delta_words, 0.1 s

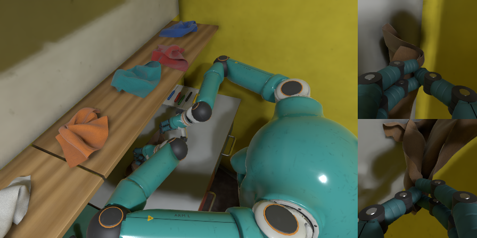R -114 688 618, -67 68 30, -73 -52 -44, 0, tips 0 -3 145, 12 6 147, -12 5 147. L -209 686 468, -69 65 32, -59 -76 27, 0, tips 0 5 145, 12 -6 147, -12 -1 146. Base. Camera 1659, -5 71 70, 100 7 0

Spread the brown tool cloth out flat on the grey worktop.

R right 17 down 16 near 7 tipnear 2 tipright 5t500524485i500481490m500479488 L right 14 down 15 near 7 tipnear 2 tipright 5t500494497i500506498m500502499 B500500500
